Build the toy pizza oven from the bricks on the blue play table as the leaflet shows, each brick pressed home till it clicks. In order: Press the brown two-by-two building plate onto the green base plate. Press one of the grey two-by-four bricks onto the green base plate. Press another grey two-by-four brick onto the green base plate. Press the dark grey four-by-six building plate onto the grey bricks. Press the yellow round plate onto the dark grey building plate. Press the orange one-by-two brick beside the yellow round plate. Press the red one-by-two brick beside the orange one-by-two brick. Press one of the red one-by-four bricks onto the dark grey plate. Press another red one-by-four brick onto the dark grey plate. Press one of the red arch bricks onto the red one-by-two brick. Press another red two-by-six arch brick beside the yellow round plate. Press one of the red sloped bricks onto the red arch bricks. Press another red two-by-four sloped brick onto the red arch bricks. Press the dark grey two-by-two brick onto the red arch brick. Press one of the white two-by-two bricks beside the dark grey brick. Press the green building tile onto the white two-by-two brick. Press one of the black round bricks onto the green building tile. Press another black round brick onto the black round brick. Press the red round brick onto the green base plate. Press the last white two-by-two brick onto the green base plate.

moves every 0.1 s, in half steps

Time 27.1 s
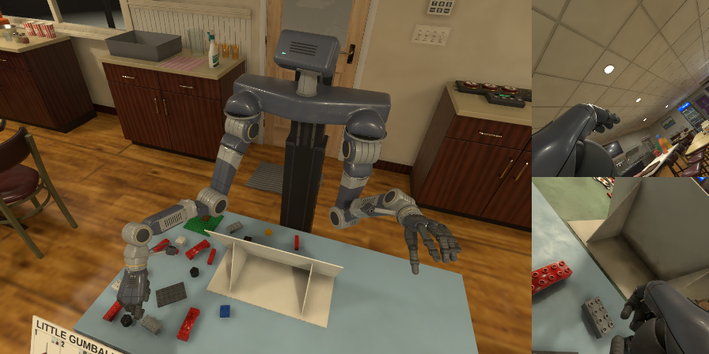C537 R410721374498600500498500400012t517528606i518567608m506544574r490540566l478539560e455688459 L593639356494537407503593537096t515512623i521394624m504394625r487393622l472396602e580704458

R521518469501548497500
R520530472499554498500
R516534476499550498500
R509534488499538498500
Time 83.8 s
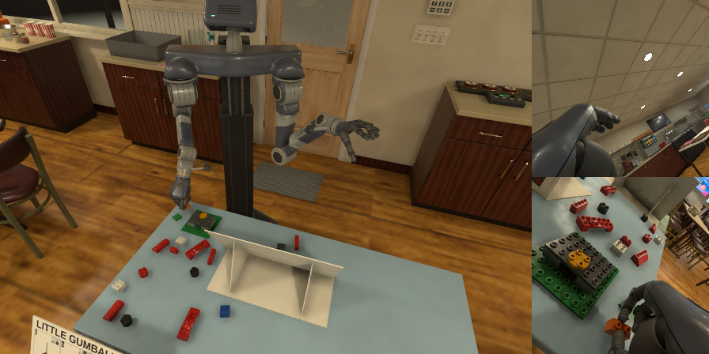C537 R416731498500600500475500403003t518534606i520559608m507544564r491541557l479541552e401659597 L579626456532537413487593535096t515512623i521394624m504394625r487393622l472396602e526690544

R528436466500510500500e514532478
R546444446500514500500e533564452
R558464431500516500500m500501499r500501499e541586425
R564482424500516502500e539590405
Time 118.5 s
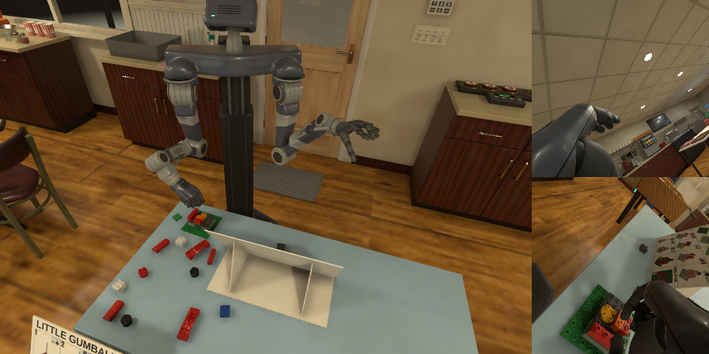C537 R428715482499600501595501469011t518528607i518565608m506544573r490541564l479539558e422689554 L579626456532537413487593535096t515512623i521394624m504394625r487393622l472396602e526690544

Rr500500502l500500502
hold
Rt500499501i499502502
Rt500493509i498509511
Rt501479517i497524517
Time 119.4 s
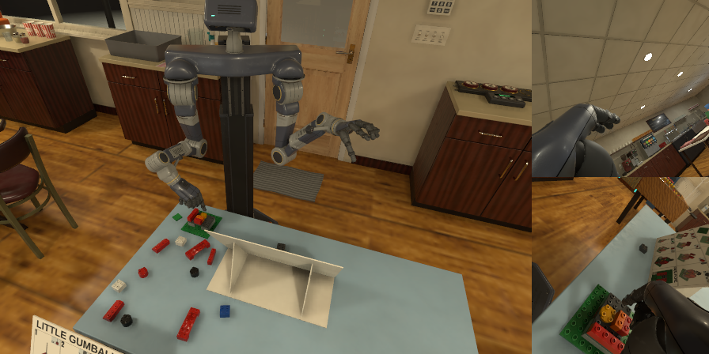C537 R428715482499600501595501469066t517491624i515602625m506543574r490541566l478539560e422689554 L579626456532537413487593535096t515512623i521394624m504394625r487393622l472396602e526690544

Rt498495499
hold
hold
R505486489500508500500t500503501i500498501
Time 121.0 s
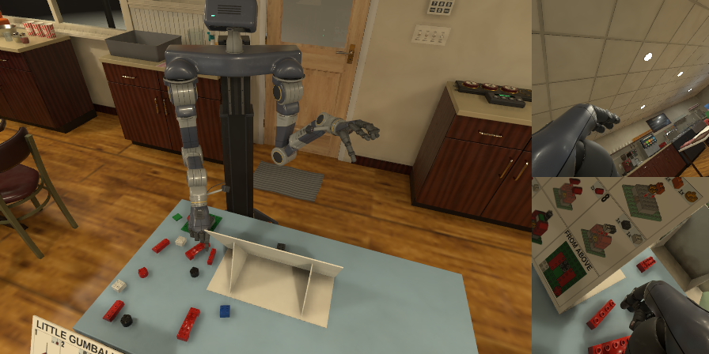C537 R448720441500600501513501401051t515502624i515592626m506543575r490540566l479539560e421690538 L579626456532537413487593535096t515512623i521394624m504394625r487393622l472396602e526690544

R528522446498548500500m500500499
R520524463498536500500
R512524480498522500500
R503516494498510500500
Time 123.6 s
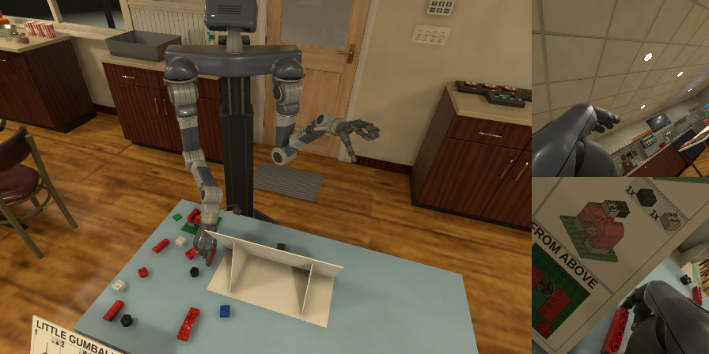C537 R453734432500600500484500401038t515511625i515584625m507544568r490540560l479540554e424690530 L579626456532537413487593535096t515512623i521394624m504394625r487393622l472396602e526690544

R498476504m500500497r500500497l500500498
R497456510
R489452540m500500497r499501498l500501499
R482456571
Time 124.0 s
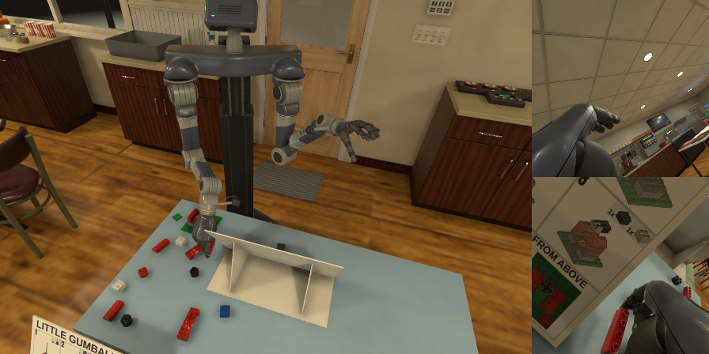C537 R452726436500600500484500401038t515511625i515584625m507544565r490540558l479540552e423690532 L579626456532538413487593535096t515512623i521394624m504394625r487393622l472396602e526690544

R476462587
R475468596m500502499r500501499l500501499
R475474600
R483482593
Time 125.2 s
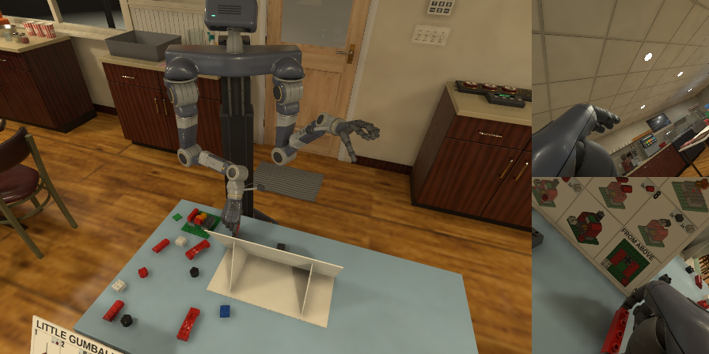C537 R475732463500600500484500401039t515511625i515584625m507545563r490542556l478542551e419690539 L579626456532538413487593535096t515512623i521394624m504394625r487393622l472396602e526690544

R506518501
R502506502
hold
hold
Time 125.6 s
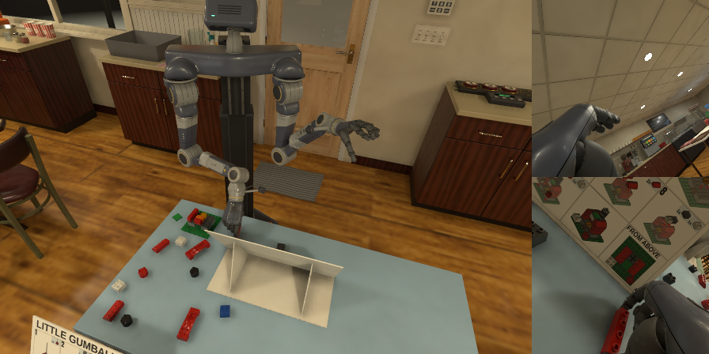C537 R476734463500600500484500401039t515511625i515584625m507545563r490542556l478542551e419690539 L579626456532537413487593535096t515512623i521394624m504394625r487393622l472396602e526690544

Rt501514499i502486499
R496498500t500505500i500495500
Rt500499500i500501500
R498496502t500498500i499502500
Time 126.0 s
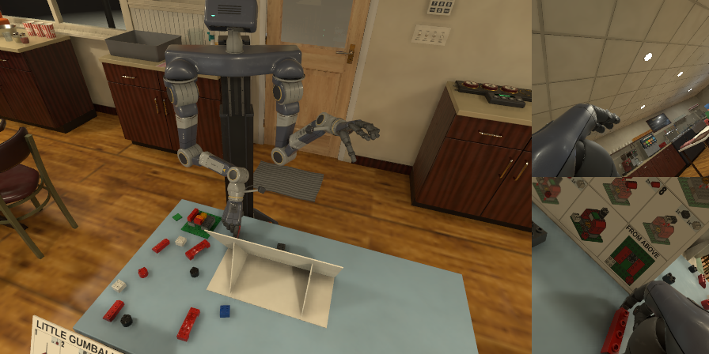C537 R475733463500600500484500401041t514510625i515586625m507545563r490542556l478542551e419690539 L579626456532538413487593535096t515512623i521394624m504394625r487393622l472396602e526690544

R500494502t500497500i500503500
R500492502t500496500i500504500
R498478502t500495500i500504500m500499505r500500503l500500503
R498460502m500498507r500499504l500499503
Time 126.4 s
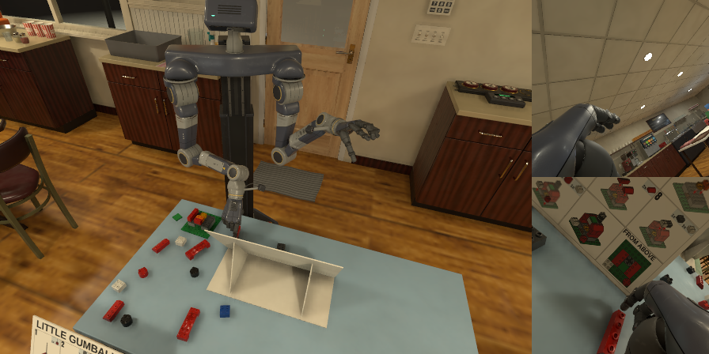C537 R475730463500600500484500401047t515505625i515590625m507545565r490542558l478541552e419690539 L579626456532537413487593535096t515512623i521394624m504394625r487393622l472396602e526690544

R500442500m500498507r500498507l501498506
R500434500m500500506r500499504l500499504
R498442502m500500505r500500503l500500503
R498456502r500500502l500500502
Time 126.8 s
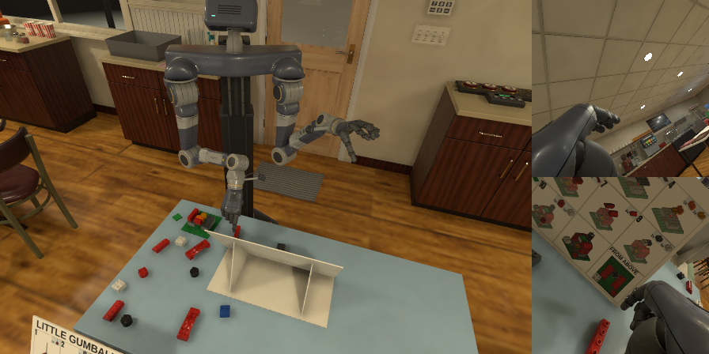C537 R475717463500600500484500401048t514504625i514591625m507544573r490541563l478540557e421690537 L579626456532537413487593535096t515512623i521394624m504394625r487393622l472396602e526690544

R498476502r500500502
R498492502r500500502
Rr500500502l500500501
hold
Rr500499501
Rt501498500i501502500
Rt501493500i501507500
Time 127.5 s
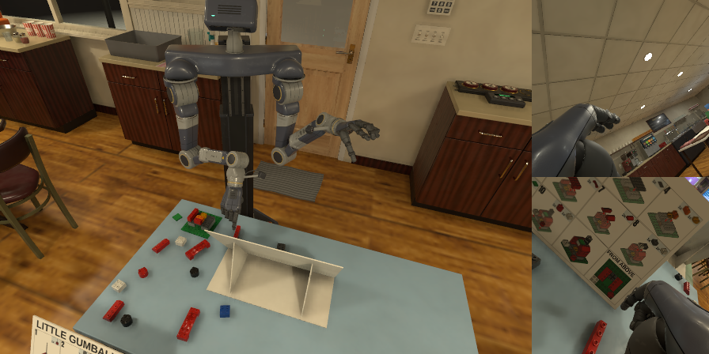C537 R475715463500600500484500401048t514504625i514591625m507543574r490540566l478540559e421690536 L579626456532537413487593535096t515512623i521394624m504394625r487393622l472396602e526690544

Rt500488499i500512499l501499501
Rt500487498i500512498
Rt500491498
Rt500495499
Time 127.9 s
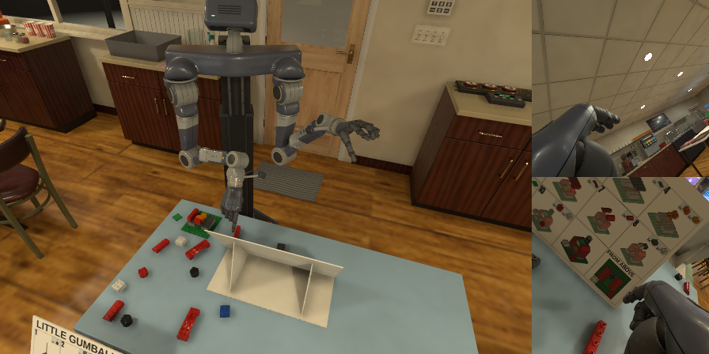C537 R475715463500600500484500401069t515490623i515604624m507543574r490540566l479539560e421690536 L579626456532537413487593535096t515512623i521394624m504394625r487393622l472396602e526690544

hold
Ri500501500
hold
hold
hold
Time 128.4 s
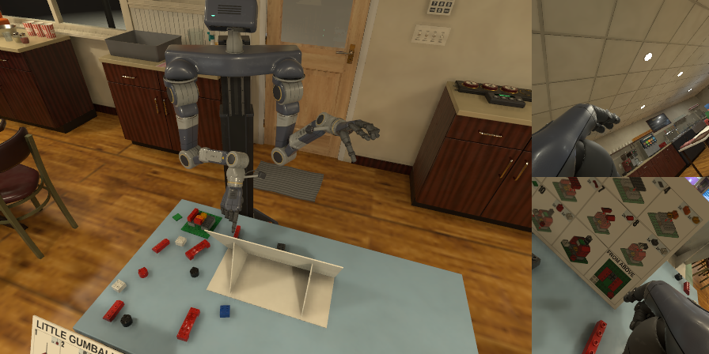C537 R475715463500600500484500401072t515488623i515606624m507543574r490540566l479539560e421690536 L579626456532537413487593535096t515512623i521394624m504394625r487393622l472396602e526690544

R500490502500496500500t500513502i500493502
R500486502500490500500t500516500i500488502
R500494504500480500500t500515498i500489501
R498508504500468500500t500511492i500488495
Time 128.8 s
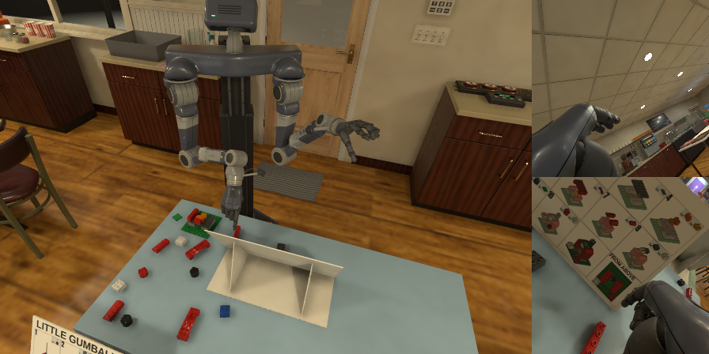C537 R476714463500600500492500400051t515503623i515595626m507543574r490540566l479539560e421690536 L579626456532537413487593535096t515512623i521394624m504394625r487393622l472396602e526690544

R498514504500460500500t501512485i500489490
R498516504500456500500t501510486i501486483
R498516502500454498500t501511490i501489487
R500516502500454498500t501510495i501490492
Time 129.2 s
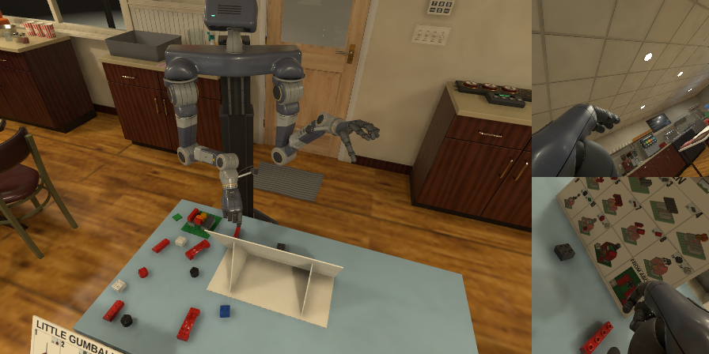C537 R476717463500600501525501403029t516516608i516578610m507543574r490540566l479539560e417690543 L579626456532537413487593535096t515512623i521394624m504394625r487393622l472396602e526690544

R498516502498456500500t501508498i501490498
R498516504498454500500t501503499i501495499
R498516504500454500500i500495500
R500516504500454500500i500498500
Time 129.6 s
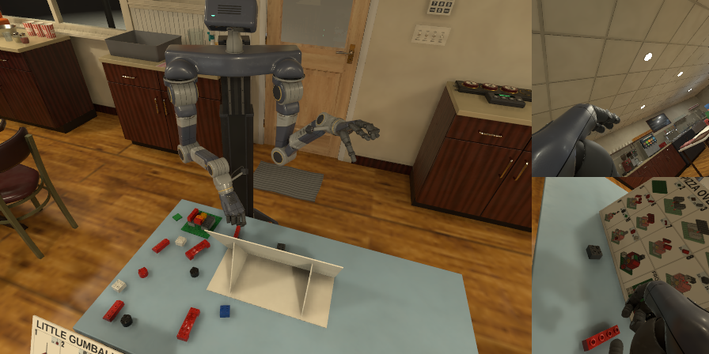C537 R476721464500600500557500418018t517523606i517569607m507543574r490540566l479539560e417690546 L579626456532537413487593535096t515512623i521394624m504394625r487393622l472396602e526690544

R500514502500454498500
R498514502500456498500
R498516502500454500500t500503500i501496499m500500499r500500498l500500499
R498516502500454500500t499501500i500499500m499500500r500500499
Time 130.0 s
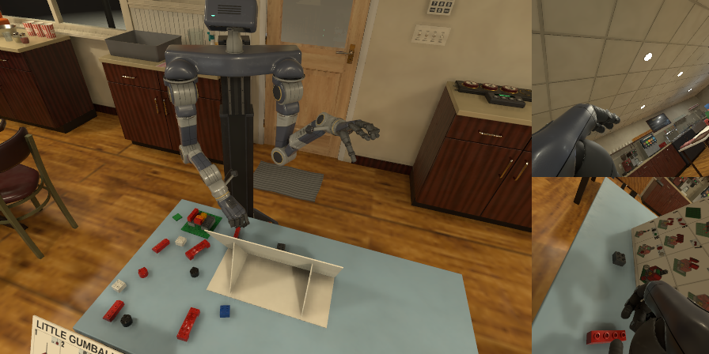C537 R476725464500600500581500442017t517524606i517567607m507543574r490540566l479539560e418690543 L579626456532537413487593535096t515512623i521394624m504394625r487393622l472396602e526690544

R500514502500456500500t500504499i501496499m500500499r500501499
R500514502500456500500t500502500i499502500m500500501r500500501l500500501
R498514502500460500500
R498512502500468500500t500500501i499503501
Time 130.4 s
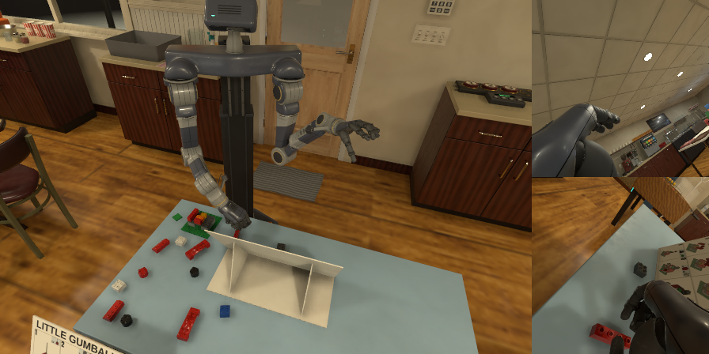C537 R476728464500600500595500468013t517527606i517566607m506543574r490540566l479539559e421690538 L579626456532537413487593535096t515512623i521394624m504394625r487393622l472396602e526690544

R498512500500476500500
R498512502500484500500
R498506502500492500500
hold
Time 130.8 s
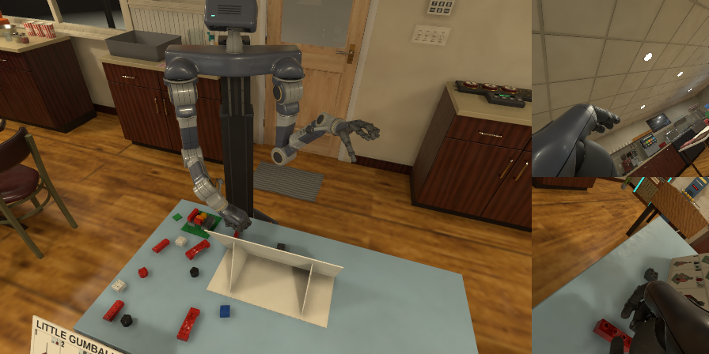C537 R476730464500600501599500484014t517527606i517568608m506543574r490540566l479539560e422690535 L579626456532537413487593535096t515512623i521394624m504394625r487393622l472396602e526690544

hold
R500510502
R498522502
R498524504
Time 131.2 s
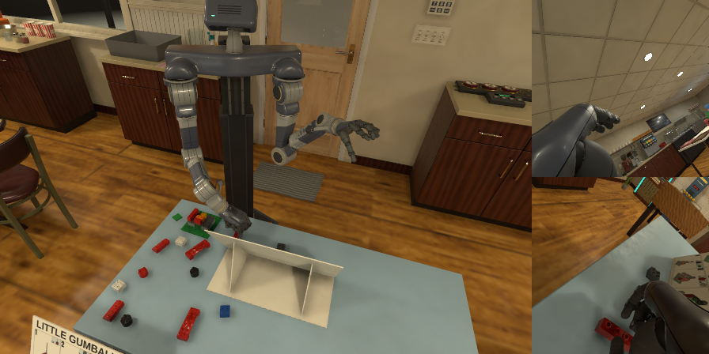C537 R476733464500600501599500484014t517527606i517568608m506543574r490540566l479539560e422690535 L579626456532537413487593535096t515512623i521394624m504394625r487393622l472396602e526690544

R498520502498502500500
R498512502
hold
hold
Rt501504500i501496500
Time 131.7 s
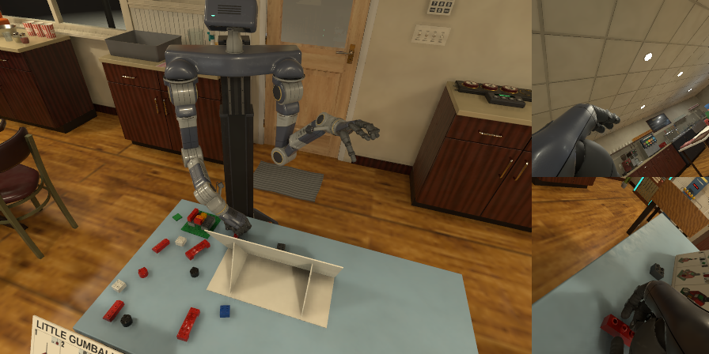C537 R476736465500600500599500483014t517527606i517568608m506543574r490540566l479539560e421690536 L579626456532537413487593535096t515512623i521394624m504394625r487393622l472396602e526690544

Rt501505500i501495500
Ri501495500
Ri500495500
Ri500495500
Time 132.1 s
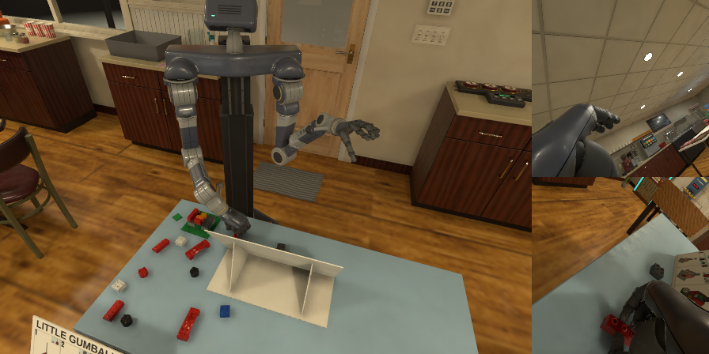C537 R476736465500600500599500483007t518531607i518562608m506543574r490540566l479539560e421690536 L579626456532537413487593535096t515512623i521394624m504394625r487393622l472396602e526690544

Rt500501500i501495500
Rt500503500i500499500
Rt500504498i501495497m500500499r500500499l500500499
Rt501509495i502490494m500500497r500500497l501500497
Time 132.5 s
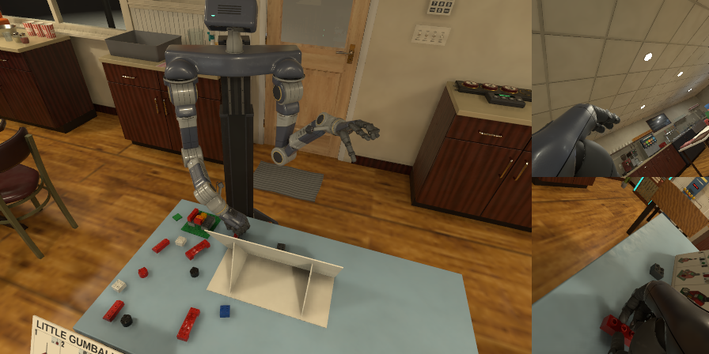C537 R476736465500600500599500483004t518533607i518560608m506543574r490540566l479539560e421690536 L579626456532537413487593535096t515512623i521394624m504394625r487393622l472396602e526690544

Rt501514492i503485491
Rt501513493m500500497r500500497
Rt501515492i502484491m500500497r500500497l501500497
Rm500500497r500500497
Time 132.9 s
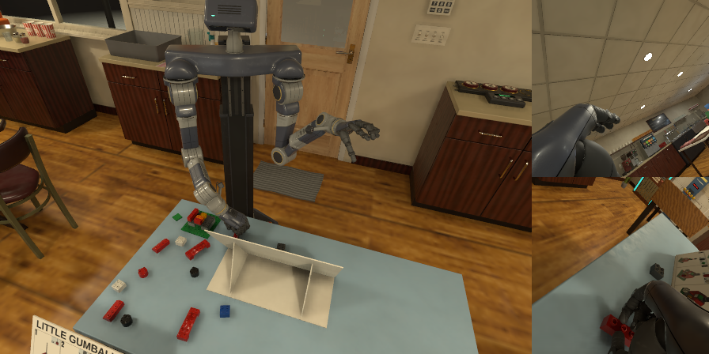C537 R476736465500600500599500483003t518533606i519559608m506544570r490540562l479539557e421690536 L579626456532537413487593535096t515512623i521394624m504394625r487393622l472396602e526690544

Rm500500497r500500497
Ri501485490m500500497r500500497l500500498
R498496502
R492476503500502500500t502515492m500500497r500501498l500501498
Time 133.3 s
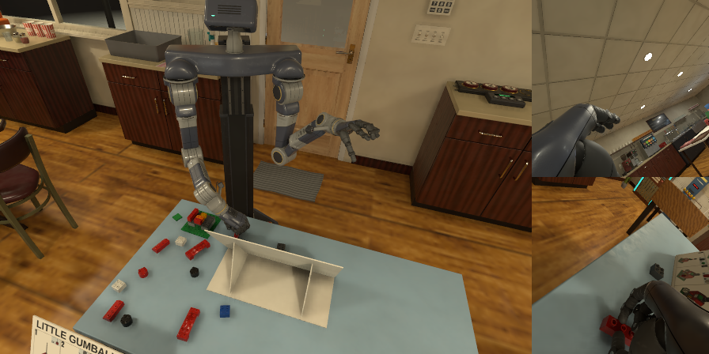C537 R476736465500600500599500483003t518533606i520559609m506544567r491540559l479539554e421690536 L579626456532537413487593535096t515512623i521394624m504394625r487393622l472396602e526690544

R483456506500506498500
R455446515500512498500
R428444525500520498500m500501498r499501499l500501499
R413450530500524498500
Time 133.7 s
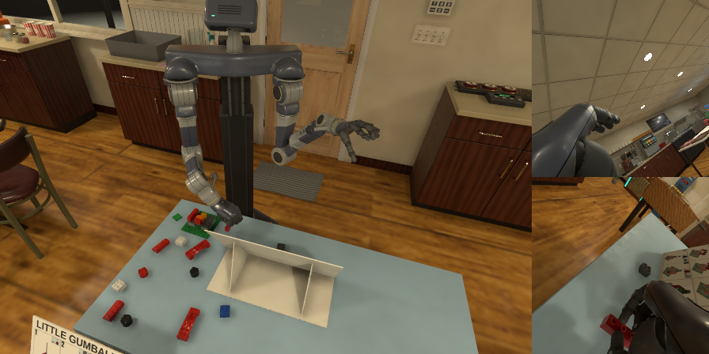C537 R466724467501600499597499474003t519533607i518559608m506544564r491541558l479540552e420690543 L579626456532537413487593535096t515512623i521394624m504394625r487393622l472396602e526690544

R407460533502524498500
R415484528502522498500m500501499r500501499l500501499
R430506522500520500500
R459526515500514500500e492492535
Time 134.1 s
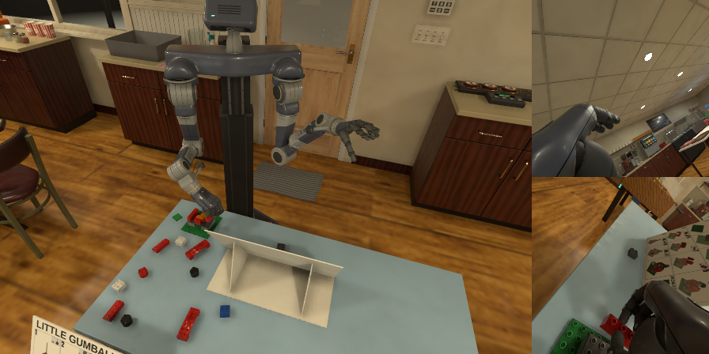C537 R449720473502600499591497458004t519533607i518558608m506545563r490542557l478542551e419688555 L579626456532537413487593535096t515512623i521394624m504394625r487393622l472396602e526690544

R487534506500510500500r500501499
R498524502
hold
hold
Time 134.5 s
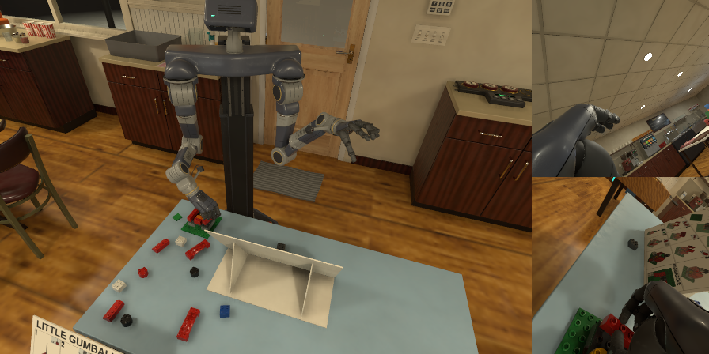C537 R447725474503600499589497454004t519533607i518558608m506545562r490542556l478542551e418688559 L579626456532538413487593535096t515512623i521394624m504394625r487393622l472396602e526690544

hold
R500500500502490502500
R500500500504478504500
R500500500504474504500
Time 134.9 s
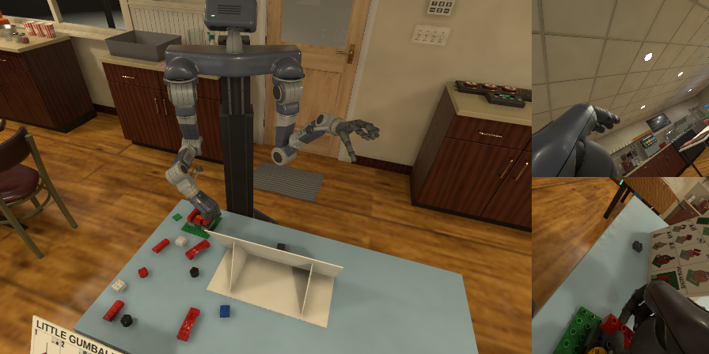C537 R447725474501600501592499461004t519533606i518558608m506545562r490542556l478542551e419689555 L579626456532537413487593535096t515512623i521394624m504394625r487393622l472396602e526690544

R500500500504478504500
R500502502502486502500
R500504502
R500506502
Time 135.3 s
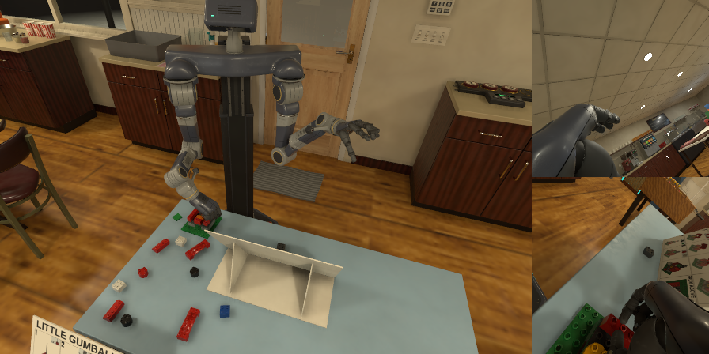C537 R447726474499600503596501472004t519533606i518558608m506545562r490542556l478542551e419689551 L579626456532537413487593535096t515512623i521394624m504394625r487393622l472396602e526690544

R500504502
R500502502
hold
hold
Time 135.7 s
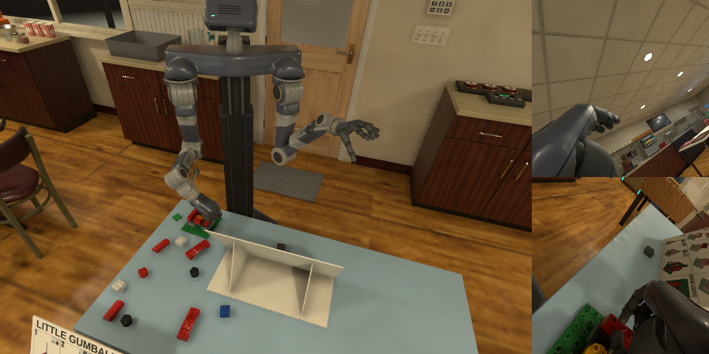C537 R447727474499600503596501472004t519533606i518559608m506545562r490542556l478542551e419689551 L579626456532537413487593535096t515512623i521394624m504394625r487393622l472396602e526690544

hold
R500504502
R500508502
R498512502
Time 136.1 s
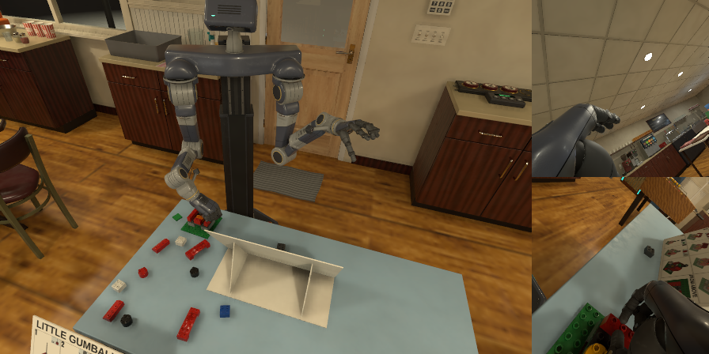C537 R447727474500600502596501472004t519533606i518559608m506545562r490542556l478542551e419689551 L579626456532537413487593535096t515512623i521394624m504394625r487393622l472396602e526690544

R498516502
R498516500t499514492r499501500
R500518502
R500522502
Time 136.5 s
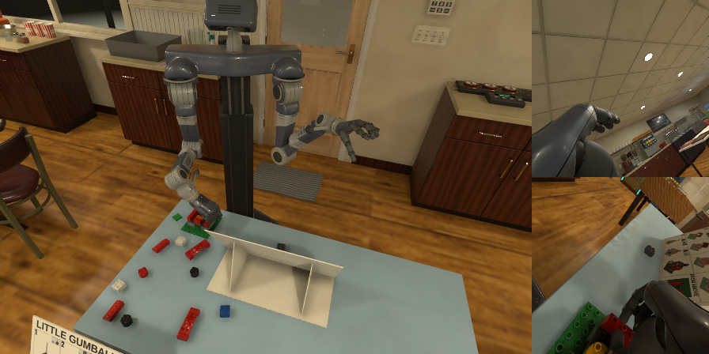C537 R447728474500600502596501472004t519533606i518559607m506545562r490543556l478542551e419689551 L579625456532537413487593535096t515512623i521394624m504394625r487393622l472396602e526690544

R500526502
hold
R500524502
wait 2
R500508502t500508497i502492497
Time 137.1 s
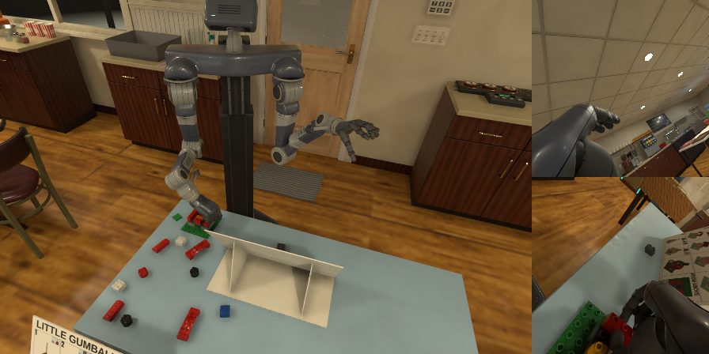C537 R447729474499600502596501471004t520533605i518559607m506545562r489543556l478542551e419689552 L579626456532537413487593535096t515512623i521394624m504394625r487393622l472396602e526690544

R500496502t499500500i500499500
R500492502t500498500i500501500
R500492502t500497500i499503499
Rt500496499i499504499
